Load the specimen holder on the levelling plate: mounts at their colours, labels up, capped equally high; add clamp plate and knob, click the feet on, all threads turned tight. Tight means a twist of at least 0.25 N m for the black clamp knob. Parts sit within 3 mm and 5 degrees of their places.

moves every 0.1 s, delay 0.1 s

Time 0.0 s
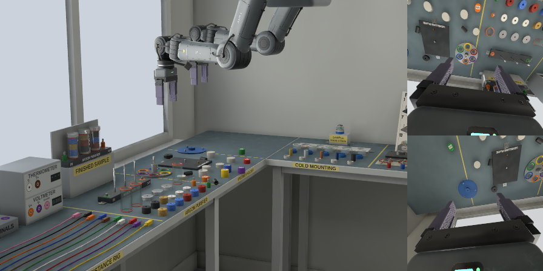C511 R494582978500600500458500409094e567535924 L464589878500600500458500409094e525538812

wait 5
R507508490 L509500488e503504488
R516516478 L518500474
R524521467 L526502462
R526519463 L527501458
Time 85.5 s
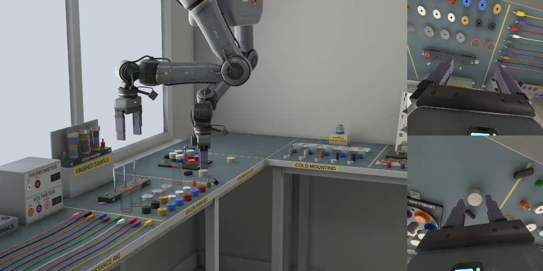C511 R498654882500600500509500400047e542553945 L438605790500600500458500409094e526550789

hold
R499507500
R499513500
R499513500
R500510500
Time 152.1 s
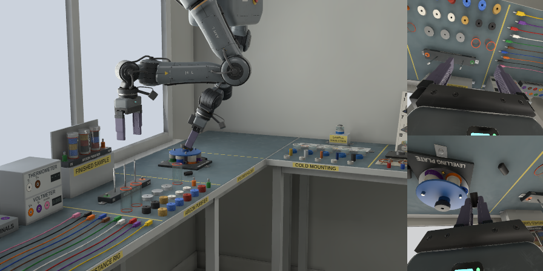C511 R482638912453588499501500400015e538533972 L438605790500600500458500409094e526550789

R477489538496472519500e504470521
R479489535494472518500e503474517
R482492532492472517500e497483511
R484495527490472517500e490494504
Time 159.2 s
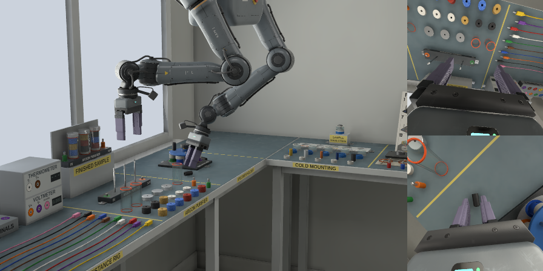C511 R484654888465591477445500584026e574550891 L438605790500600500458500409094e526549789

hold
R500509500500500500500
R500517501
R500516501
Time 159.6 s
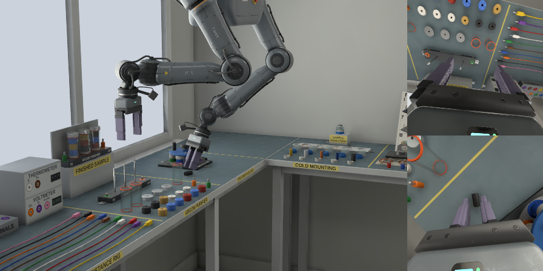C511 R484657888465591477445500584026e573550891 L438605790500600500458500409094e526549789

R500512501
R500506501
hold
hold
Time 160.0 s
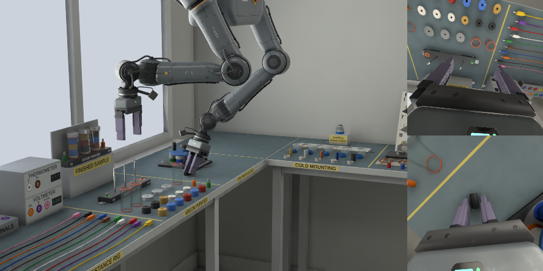C511 R484661889465591477445500584026e570552892 L438605790500600500458500409094e526549789

R501500500500500500494
hold
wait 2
R500500500500500500494
hold
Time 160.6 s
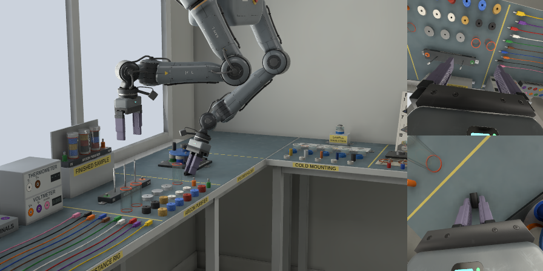C511 R484661889465591477445500584017e570552892 L438605790500600500458500409094e526549789

R500500500500500500494
hold
R500499500501499500494
R501492501503493497500
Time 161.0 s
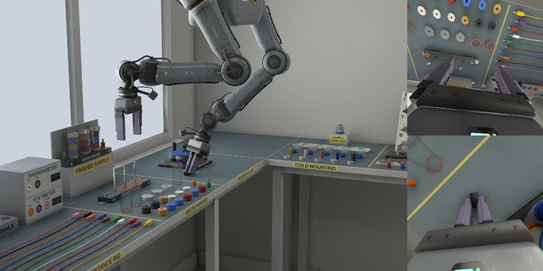C511 R484661889465591477445500583016e570552892 L438605790500600500458500409094e526549789

R502485504505486493500
R503482511509478490500e501504525
R504484516512472488500e497507536
R503487517514469489500e491508541
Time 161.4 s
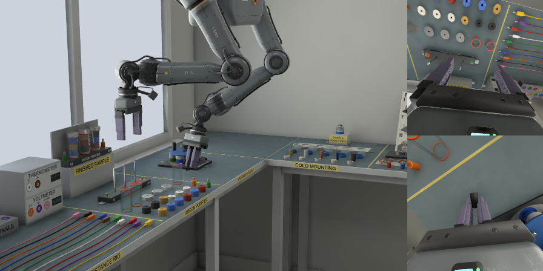C511 R486654893485597482421499562015e571553902 L438605790500600500458500409094e526550789

R502491514515469491500e486506545
R502492515517469492500e482504552
R501491517518469494500
R500491518518470497500
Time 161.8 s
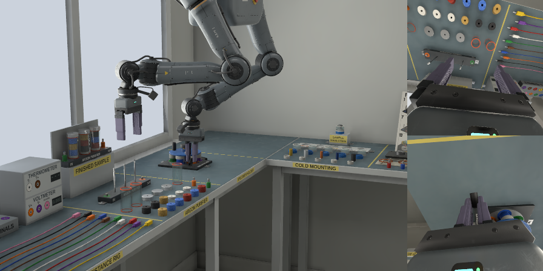C511 R486650899500600501403499524015e565555918 L438605790500600500458500409094e526549789

R500491517518470499500
R499490517517471501500
R498490516516472502500e461488543
R499492514514474503500e460488533
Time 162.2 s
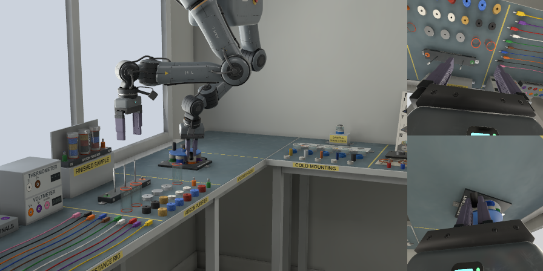C511 R486646907493596527402499479015e550552944 L437605790500600500458500409094e526549789

R499493511513476505500e456487528
R497492513513477506500e452487520
R497493511512477506500e452489511
R498494509511477507500e453492502
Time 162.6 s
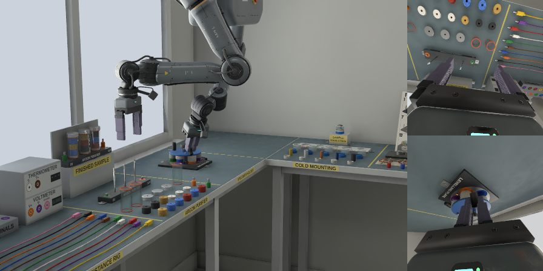C511 R484642913470587540419500441015e526545957 L438605790500600500458500409094e526549789

R497494510511476509500e457496493
R496493510511473512500e471502486
R495493509510471515500e494506488
R495493507509469517500e520506499
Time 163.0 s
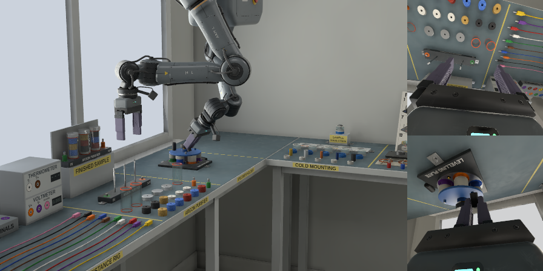C511 R482639917444575536445499416015e514544955 L437605790500600500458500409094e526550788

R496495506508469518500e534502509
R497497507505469518500e534498513
R498501506503471517500e528497511
R499506502501476514500e523501503
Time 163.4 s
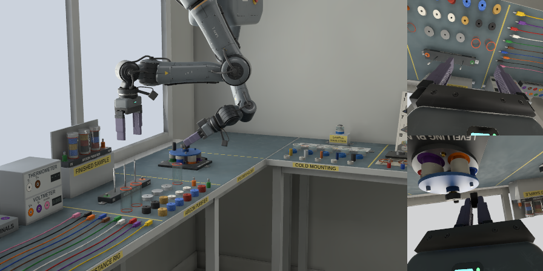C511 R480637920415553510489500401015e524545957 L438605790500600500458500409094e526549789

R501508498499483509500e518503498
R502505498499492504500
hold
hold
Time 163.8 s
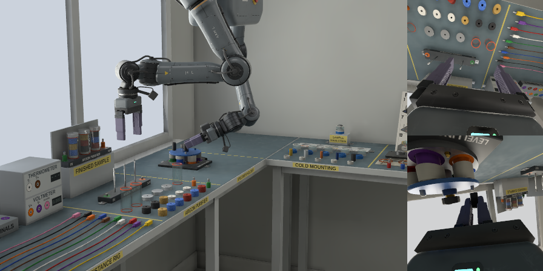C511 R480639920410542491510500400015e532546957 L438605790500600500458500409094e526549789

R499502500
R499503501e504500500
R500505500e507501499
R500506501e507502497
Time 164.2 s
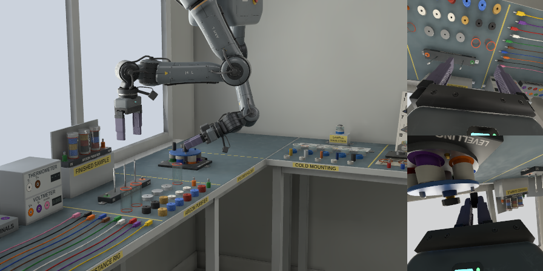C511 R480640920410542491510500400015e533546957 L438605790500600500458500409094e526549789

R500507500e506503495
R500507500e505503495
R500505500
hold
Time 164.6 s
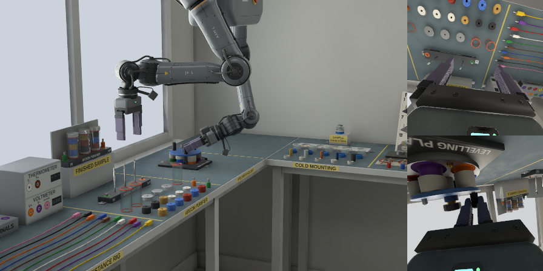C511 R480643920410542491510500400016e535547955 L438605790500600500458500409094e526550789

hold
R500501500500500499511
hold
hold
hold
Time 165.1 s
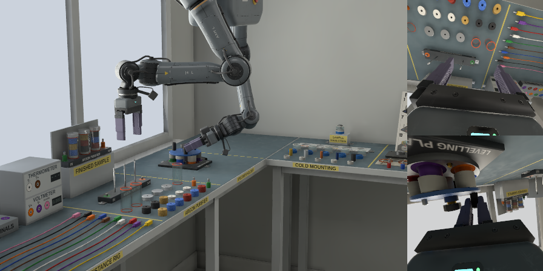C511 R480643920410542491510500400016e536548955 L438605790500600500458500409094e526550789

hold
hold
R500492500
R501479500501498499500e507484523
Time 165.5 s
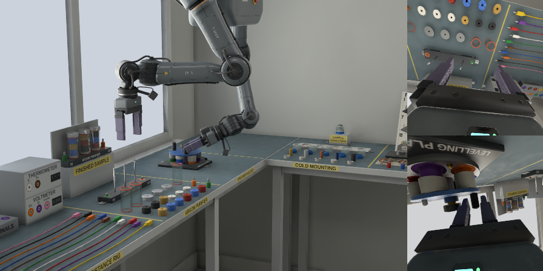C511 R480643920410542491510500400026e535548955 L438605790500600500458500409094e526550789

R501472501502491495500e510468541
R503472501502480490500e508450554
R505474502503472487500e507440554
R508478504505469486500e510439545
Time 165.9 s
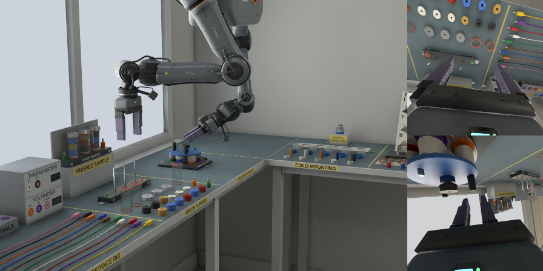C511 R481630921421555471535501406026e539527977 L438605790500600500458500409094e526549789

R511484508507469486500e513444534
R514488513508469487500e512453524
R516493519510468488500e503462517
R518498525511469489500e497473511
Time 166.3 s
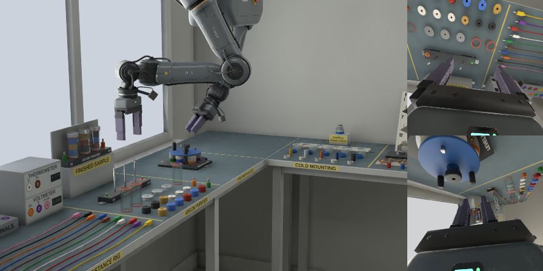C511 R486625925448570451569501428026e543511986 L438605790500600500458500409094e526550789

R519503529512469490500e493482507
R519509530514469491500e484489505
R516516529515469493500
R514524526516469495500
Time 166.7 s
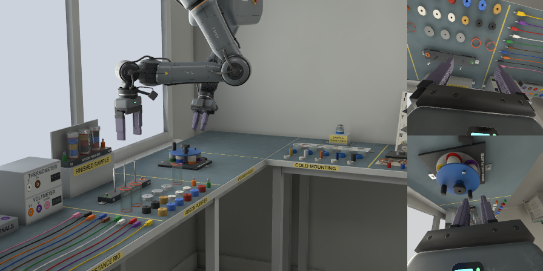C511 R493627937482585450594501467026e540502990 L438605790500600500458500409094e526549789

R512527521516469497500e473513495
R508525516516470499500e475515493
R506524512516470501500e479516492
R504525511516470503500e480516491
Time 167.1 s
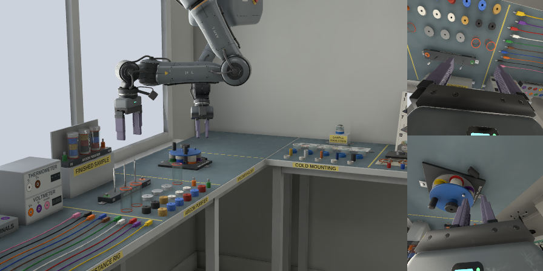C511 R498639946505596472598501519026e527508988 L438605790500600500458500409094e526549788

R503528509515470504500e481519489
R501530507514470506500e488522487
R500528505512473507500e493521488
R499523504509480506500e496517490
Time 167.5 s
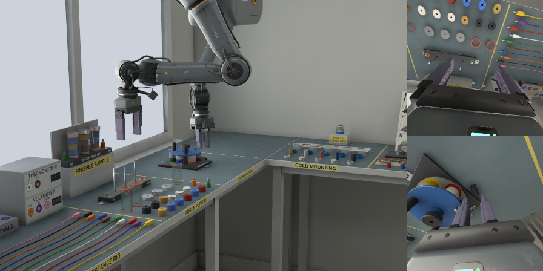C511 R499650949504600492583501556026e522514984 L437604790500600500458500409094e526549788

R498515503506488504500e499512493
R500507501503495502500
hold
hold
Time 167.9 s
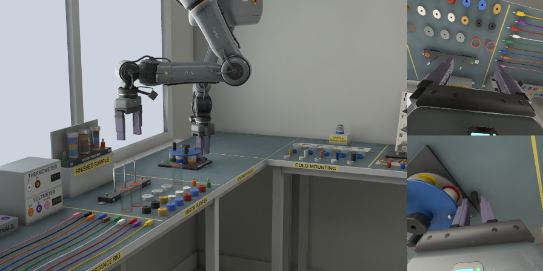C511 R498656950500600500573500569026e521520980 L438605790500600500458500409094e526549788

hold
R500505499
R501510498
R501511498
R500509499
